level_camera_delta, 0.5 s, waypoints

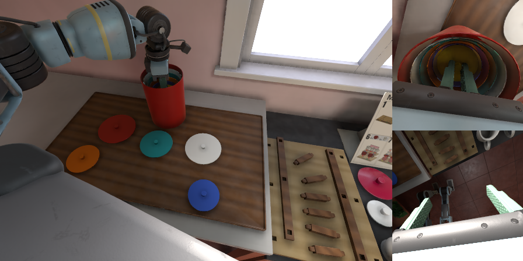R 356 229 -18, 0 100 1, 92 0 -40, 110. L -111 402 503, 0 100 0, 11 0 -99, 14. Base. Head 24 52. Camera 545, 0 79 62, 100 0 0

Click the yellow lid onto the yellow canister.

R501500501499501500500 L500522500499500500496 B500500500 E500499
